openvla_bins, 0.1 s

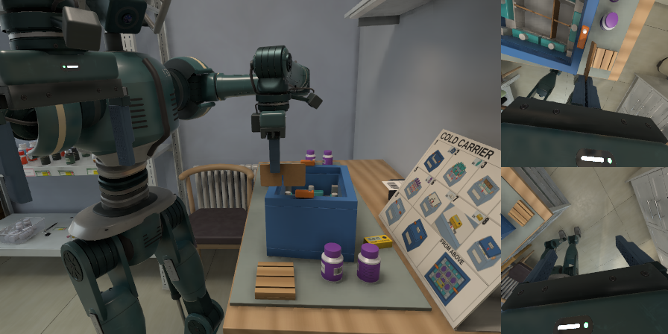R -187 3 333, 5 95 31, -49 29 -82, 110. L 52 -1 648, 5 95 30, -12 31 -94, 2. Base. Camera 445, -5 -95 -31

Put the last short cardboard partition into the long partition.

128 128 128 128 128 128 255 139 126 146 128 131 129 0 128 128 128
